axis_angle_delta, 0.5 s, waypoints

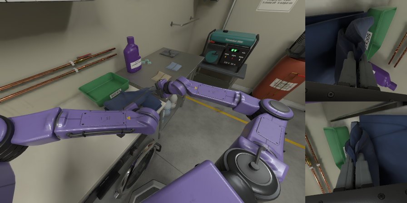R 567 -245 130, 75 37 -54, -48 -24 -84, 7. L 476 -62 131, 83 18 -53, 49 24 84, 9. Base. Head -26 46. Camera 123 -35 534, 63 -30 -72, -43 -90 0

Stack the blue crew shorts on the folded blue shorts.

right position: -2.4 -1.6 -3.0; rotation: 0.41 -0.91 0.02 0.9; gripper: 0.6
left position: -2.4 -1.6 -3.0; rotation: -0.54 0.84 0.10 3.1; gripper: 0.6
base: 0.0 0.0 0.0
